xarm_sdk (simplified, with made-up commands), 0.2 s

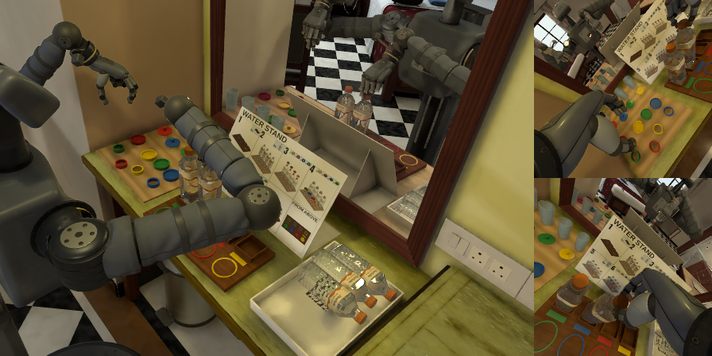R 511 -37 229, -1 0 -100, 100 2 -1, 12, tips 16 29 124, 15 66 125, 7 45 62, -10 43 56, -22 42 51. L 448 318 277, 0 0 -100, -90 43 0, 53, tips 15 -13 124, 24 -80 125, 6 -81 125, -10 -40 66, -22 -39 60. Base. Camera -126 -820 966, 59 53 -62, 71 -70 7
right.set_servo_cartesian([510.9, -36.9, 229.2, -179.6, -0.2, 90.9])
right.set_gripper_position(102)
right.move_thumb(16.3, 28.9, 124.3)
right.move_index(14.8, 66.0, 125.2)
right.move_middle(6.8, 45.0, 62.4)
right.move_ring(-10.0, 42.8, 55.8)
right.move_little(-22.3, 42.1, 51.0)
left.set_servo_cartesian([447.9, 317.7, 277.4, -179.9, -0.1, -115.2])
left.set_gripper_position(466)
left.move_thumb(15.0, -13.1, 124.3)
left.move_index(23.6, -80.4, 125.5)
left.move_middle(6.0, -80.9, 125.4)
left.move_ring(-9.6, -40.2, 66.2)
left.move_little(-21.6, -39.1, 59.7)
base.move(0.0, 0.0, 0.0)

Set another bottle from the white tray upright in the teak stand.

right.set_servo_cartesian([509.6, -33.5, 228.1, -179.6, -0.2, 90.9])
right.set_gripper_position(0)
right.move_thumb(17.1, 46.9, 118.4)
right.move_index(17.9, 48.4, 120.1)
right.move_middle(6.8, 45.0, 62.3)
right.move_ring(-10.1, 43.0, 56.3)
right.move_little(-22.0, 42.2, 51.1)
left.set_servo_cartesian([447.3, 317.6, 277.7, -179.8, -0.1, -115.2])
left.set_gripper_position(464)
left.move_thumb(15.2, -13.4, 124.4)
left.move_index(23.7, -80.4, 125.6)
left.move_middle(6.0, -81.1, 125.4)
left.move_ring(-9.7, -40.3, 65.5)
left.move_little(-21.5, -39.1, 59.7)
base.move(-0.1, 0.0, 0.0)
